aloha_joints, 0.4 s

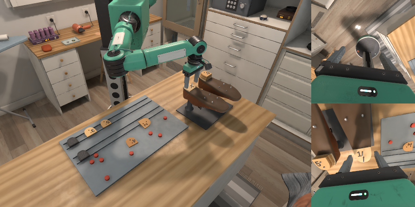R joints 69 85 -63 110 -88 97 64, 453 -503 185, -1 0 -100, -63 -77 0, 69. L joints 121 45 -89 119 -59 100 -104, 416 184 371, 0 0 -100, 0 -100 0, 110. Torso joints 634. Base. Camera 376 -1391 797, -9 75 -65, 99 12 0
[2.117, 0.792, -1.555, 2.075, -1.032, 1.741, -1.810, 1.00, 1.210, 1.491, -1.108, 1.921, -1.544, 1.686, 1.110, 0.62, 0.634, 0.000, 0.000, 0.000]

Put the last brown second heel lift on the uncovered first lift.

[2.118, 0.791, -1.555, 2.076, -1.032, 1.741, -1.809, 1.00, 1.206, 1.639, -1.086, 1.942, -1.447, 1.704, 1.004, 0.62, 0.634, 0.000, 0.000, 0.000]
